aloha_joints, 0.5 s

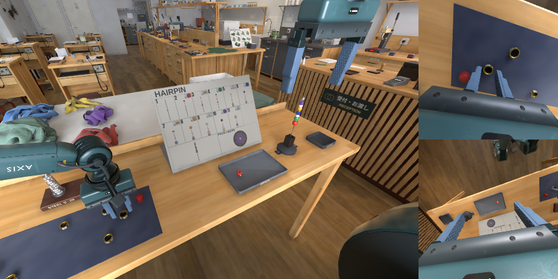R joints -6 128 33 102 -47 102 -150, 348 -332 371, 0 0 -100, 0 100 0, 110. L joints 101 25 -117 96 -83 67 -104, 462 97 29, 1 0 -100, -15 99 0, 31. Torso joints 384. Base. Camera 111 -32 475, 76 -29 -59, -36 -93 0
[1.757, 0.439, -2.037, 1.681, -1.444, 1.173, -1.813, 0.28, -0.109, 2.243, 0.578, 1.773, -0.813, 1.775, -2.617, 1.00, 0.384, 0.000, 0.000, 0.000]

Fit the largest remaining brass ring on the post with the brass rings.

[1.730, 0.431, -2.048, 1.667, -1.465, 1.153, -1.813, 0.28, -0.109, 2.243, 0.578, 1.773, -0.813, 1.775, -2.617, 1.00, 0.384, 0.000, 0.000, 0.000]
